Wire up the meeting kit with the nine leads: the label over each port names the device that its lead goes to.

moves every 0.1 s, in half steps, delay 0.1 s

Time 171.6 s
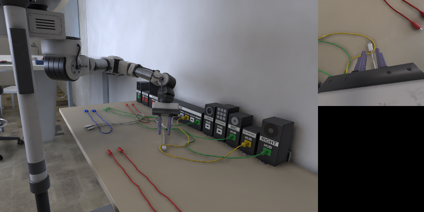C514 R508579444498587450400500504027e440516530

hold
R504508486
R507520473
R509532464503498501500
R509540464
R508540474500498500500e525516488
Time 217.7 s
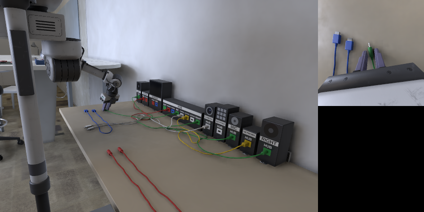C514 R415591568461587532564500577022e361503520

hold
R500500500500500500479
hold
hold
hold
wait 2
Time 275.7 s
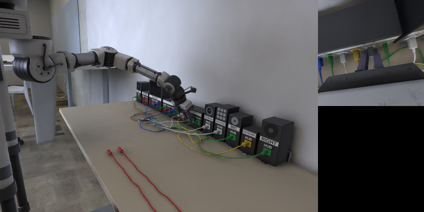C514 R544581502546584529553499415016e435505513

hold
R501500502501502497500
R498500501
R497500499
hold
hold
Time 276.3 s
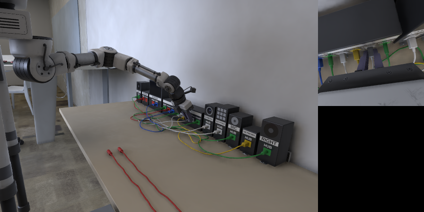C514 R544581502548583528553499415016e434505513

R499500498500500500510
R499500498500500500508
hold
hold
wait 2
R494486497
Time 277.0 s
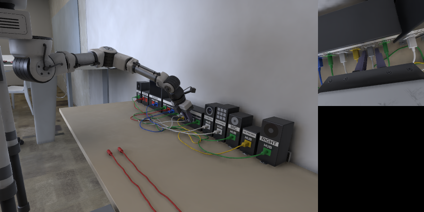C514 R543581502548583528553499415024e434505513

R482464489
R466448473500502500500e473456509
R449446451500508500500e467452510
R442458436498530501500e450458517
R443476429499564503500e434476526
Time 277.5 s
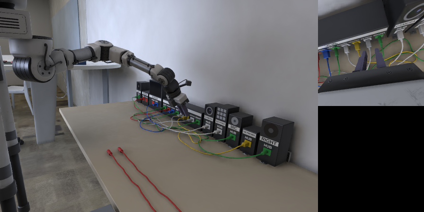C514 R534570493550583524544499410024e426495516

R448488431499586503500e431490528
R457494437498592501500e441506525
R463498445498590501500e452518521
R463498448498590501500
R463498448498590501500
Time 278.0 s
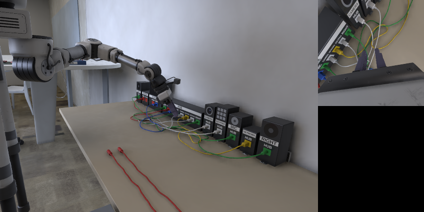C514 R522568477551584482468500405024e412498522

R458498448498592501500
R455498445500596500500e507568505
R451498447500598500500e520554498
R450500450500598500500e537546492
R450500453500598500500e549532485
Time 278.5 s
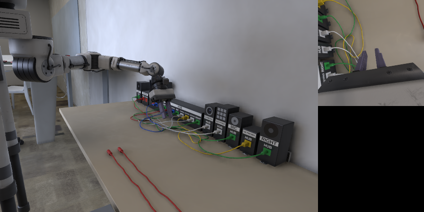C514 R510568463519585451407499462024e414513523

R451500455500598500500e555522480
R449500456502598499500e562512476
R450500457502596499500e564506470
R450500462500596500500e564502467
R452500465500596500500e565494465
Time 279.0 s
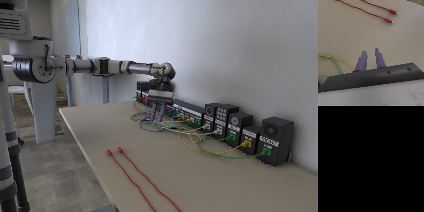C514 R497567452475585454412500548024e430516516

R452506465502596499500e564496463
R456500468501596497500e560490460
R456500468499596498500e557464458
R457504470500596500500e557430451
R460504470500596500500e552418447
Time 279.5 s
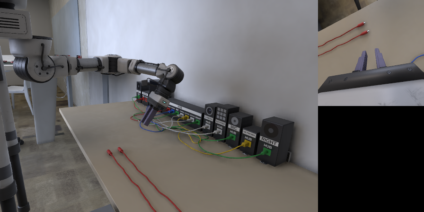C514 R485568443450586491481500598024e445509506

R462504471499596498500e544438449
R467502471499596498500e540470454
R467504466497594499500e537476453
R464508461498594501500e537460444
R459514457500586500500e533464446
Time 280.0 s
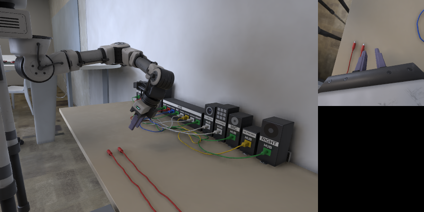C514 R475570434461586532563500577024e456497492

R456526456500560500500e530494457
R462538462497532499500
R477540481497512499500
R491534496
R498518501500500500500
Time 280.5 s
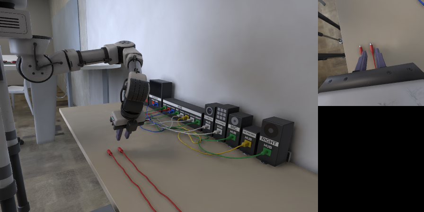C514 R467578427473587542584500555024e462499485

R500506500
hold
hold
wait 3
R498512504
R494524510
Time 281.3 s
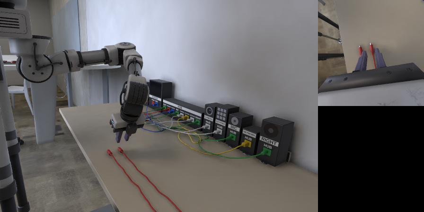C514 R467579427473587542584500555024e462500485

R494536513e499512505
R494540513501500502500
R495538507
R498532504
R497522502
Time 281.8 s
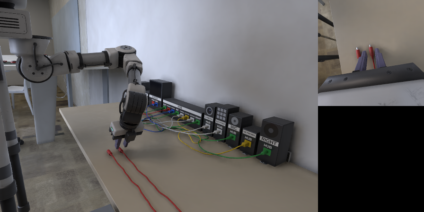C514 R466588429472586542584501555024e462505486

R498516504
hold
hold
hold
R499500498500500500476
hold
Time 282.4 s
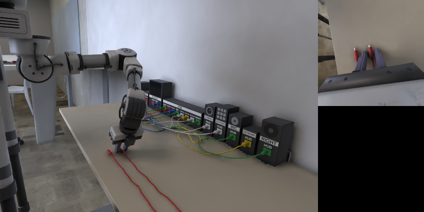C514 R465591430472586542584500555024e462506486

R500500500
hold
hold
hold
R500486500
R500460500e496472500
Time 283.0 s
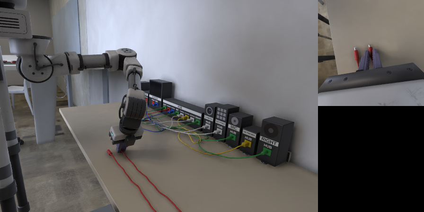C514 R466591430472586542584500555011e462506486

R500432507e485454511
R500412521e472440523
R499414547500486500500
R497430578501466502500
R494454594501442502500e414468582
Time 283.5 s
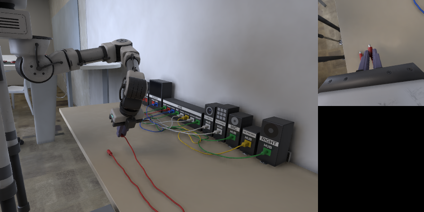C514 R465572437470587540580500560011e451493496

R493474592501422502500e411480577
R494486582503410501500e409490571
R495492575501406502500e411498561
R497494571500404500500e410498552
R499496570502404499500e405498548
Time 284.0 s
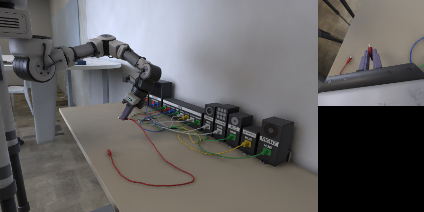C514 R464566459449586508517501599011e427490514

R502498571503406501500e406496541
R504500571501406502500e407502535
R508500569500406500500e406500529
R509502571500406500500e406498522
R510502573500406500500e407496515
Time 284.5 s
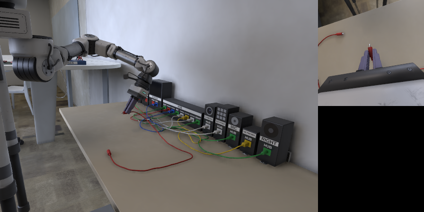C514 R465566478461586467435500576011e403490523

R512502576500406500500e405500511
R513502578500406500500e403522512
R512502581500406500500e405522507
R512504581500404500500e413506497
R513504583501404502500e422488490
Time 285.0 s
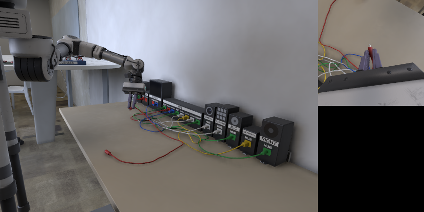C514 R468567499501585448400500499011e378493524

R512504585501406502500e427498489
R513504590500406500500e433502488
R513506590500404500500e444486484
R511506591502404499500e455478482
R509506592502404499500e468476484
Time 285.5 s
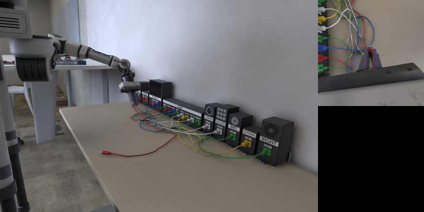C514 R471568522540585467436500423011e363490521

R507506595500404500500e479480487
R506506594500406500500e493484492
R504506595501406502500e518460492
R503508600501410502500e543448494
R506510614500416500500e545484506
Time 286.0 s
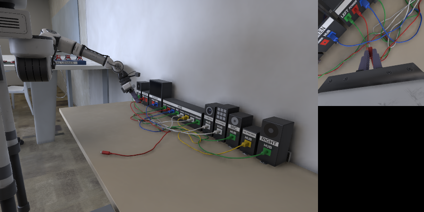C514 R472569547552585508516500401011e364482519

R510514626502432499500e532546523
R516522627500460500500e530578531
R526532612500482500500e545574529
R539542588e558566524
R543546558e561552518
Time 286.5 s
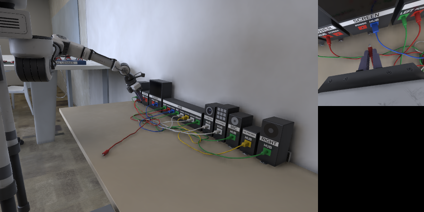C514 R476575577545585528555499416011e375498525

R535536533e545538511
R522520515
R510510506
hold
hold
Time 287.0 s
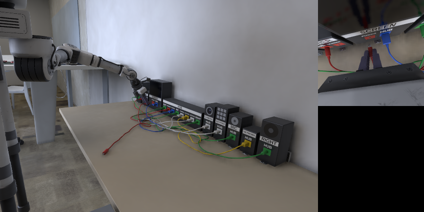C514 R483581584544585529555500416011e381503527

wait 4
R502498499
R506498499
R510498497501500502500
R511500496
R512498500
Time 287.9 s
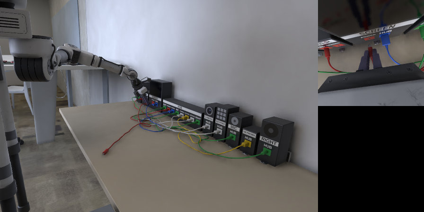C514 R484581584544585529555500416011e383503527

R510500506
R510500506
R510500506
R510500506
R510500506
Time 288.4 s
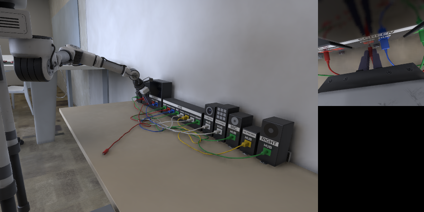C514 R487581585544585529555500416011e386505527

R510500506
R509498508502498499500
R512498509
R515500510
R518500511
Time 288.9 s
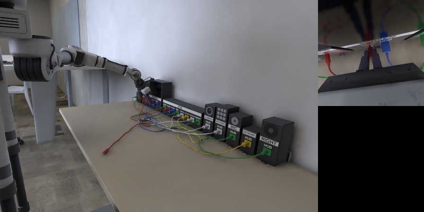C514 R488581586543586529555500417011e388506527

R520500511
R518500511
R521500513
R525500515
R503502501502500499500
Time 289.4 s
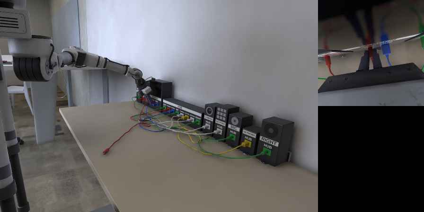C514 R490581587542587528555500416011e391507527

R499502498502500496500
hold
hold
hold
hold
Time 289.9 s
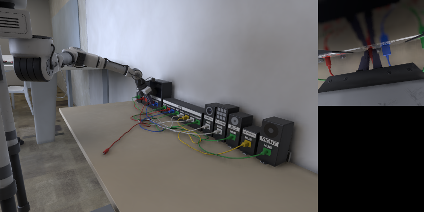C514 R490581587543586529555501416011e389507527

R501500497502500499500
hold
hold
hold
R501500497499500498512
hold
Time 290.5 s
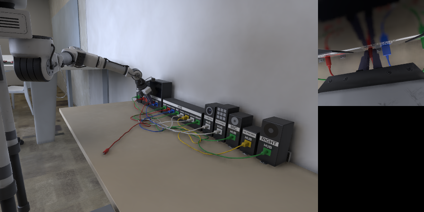C514 R490581587544585530555501417011e389506527

hold
hold
hold
hold
R497496499
